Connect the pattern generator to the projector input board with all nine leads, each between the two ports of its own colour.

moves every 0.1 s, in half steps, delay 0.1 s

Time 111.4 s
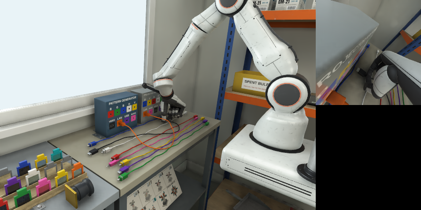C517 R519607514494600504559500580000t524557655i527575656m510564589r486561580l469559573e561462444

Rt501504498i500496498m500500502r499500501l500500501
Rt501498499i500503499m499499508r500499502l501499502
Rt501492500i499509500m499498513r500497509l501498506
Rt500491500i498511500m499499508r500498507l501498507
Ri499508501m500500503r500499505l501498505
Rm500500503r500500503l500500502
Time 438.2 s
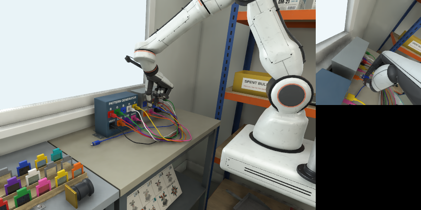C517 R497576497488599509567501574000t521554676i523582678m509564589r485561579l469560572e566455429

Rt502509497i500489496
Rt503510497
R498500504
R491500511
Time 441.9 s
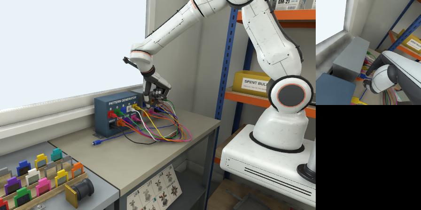C517 R496578499490599509571501570006t519549676i522588678m509564590r486561579l469560572e562457431

Rm500499505r500498508l501499506
Rt501502501i500496500m500500510r500499510l501498508
Rt501504501i501494500r500500507
Ri501494500
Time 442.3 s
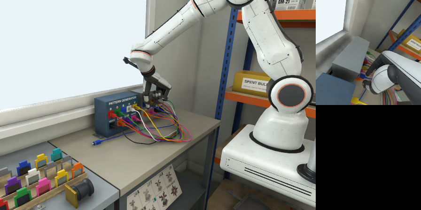C517 R496578499490599509571501570006t521547676i522586678m509562599r486557590l469556580e562457431

Rt501506500i501494500r500500501
Rt500506500i500494500
Rt500506500
Rt500506498i501493498
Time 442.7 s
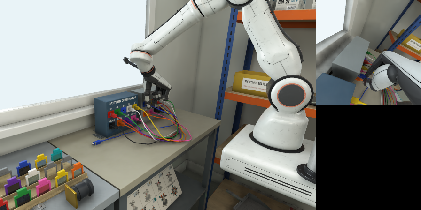C517 R496578499490599509571501570000t521553677i523579679m509562605r486557594l470555584e562457431

Rt502515495i503484495m500500496r500500497l500501497
Rt502523492i504476491m500499495r500500496l501500496
Ri504477492r500500496l501501496
Rt501514496i502486495m500500495r500500496l501501496
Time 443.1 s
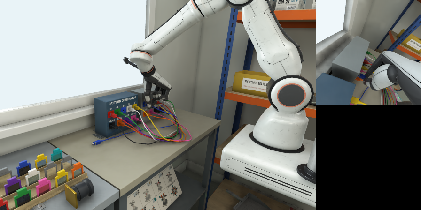C517 R496578499490599509571501570000t521555677i523577679m509562602r486557591l470556582e562457431

Rm500500495r500500496l501501496
Rr500501496
Rm500500496r500501496l500501497
Rm500500496r500501496l500501497
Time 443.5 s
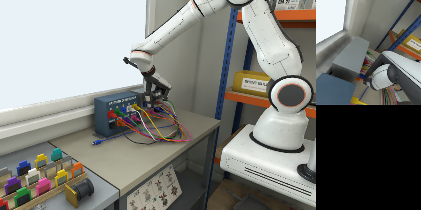C517 R496578499490599509571501570000t521555677i523577679m509562596r486558586l470557577e562457431

hold
R499496501500502500500m500501496r499501496l500501497
R497494503500504500500
R496494504500506500500t502515495i503484495m500501497r499502498l500501498
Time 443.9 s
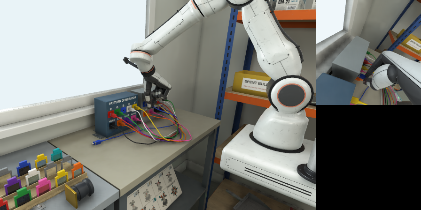C517 R496578499490599509572501570000t520555677i523577679m509562592r486558582l470558574e562457431

R494494505501506501500t503518494i503481493m500501498r500502499l500501499
R491494508501506501500t504520493i504479492r500502499
R490494507501506501500t504522492i504476491
R490496507500506500500t505524491i505474490
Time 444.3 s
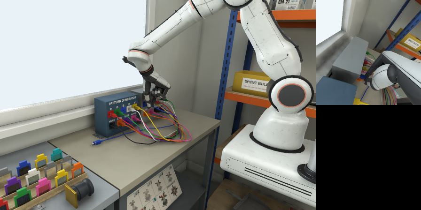C517 R496577499491599509575501566000t518556677i523577679m509564589r486560580l469559572e560458432

R491498508500506500500t505527490i505471488
R490498510501506501500
R483496514503504503500
Rt506523491
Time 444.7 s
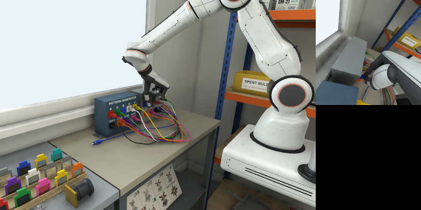C517 R495577500492599510579500561000t518559676i527579680m509564589r486561580l469559572e558460433

hold
hold
R493498504t507520493i502473489m500500501r500500501l500500501
R497498500t506508497i501486494m500499507r500499502l501500504
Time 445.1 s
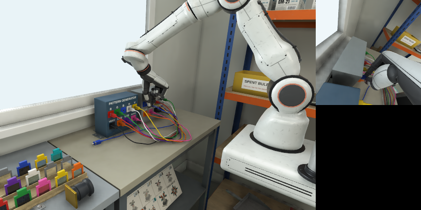C517 R495577500492599510580500560000t517559676i525579680m509564589r486561580l469559572e558461433

R500498500t505494500i499501498m500497511r500497509l501497509
R501496499t506489501i499506499m500499508r500497512l501497507
R504484496t506489501i498507499m499500509
R512470489t505491501i498506499m500500503r500500506l500500502
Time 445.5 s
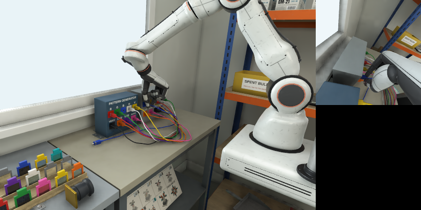C517 R495576499491599511579500561002t521549676i523583678m509562600r486557591l469556580e559459432

R521454478499496499500t501497500i499503500m500500503l500500502
R525448466500490497500t499501500i499500500m500500503l500500502
R513462455500480494500l501500502
R499484446499470490500i500499500l501500502
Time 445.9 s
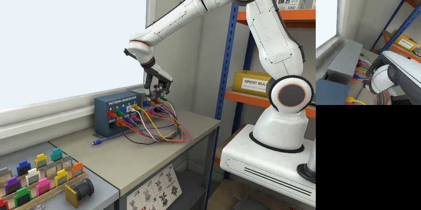C517 R499567494492599510576500565006t522547677i522586678m509562604r486557594l469556582e565455429

R489496444499466487500
R486498444499466487500l500499501
R485500446498466489500
R481500450499466490500
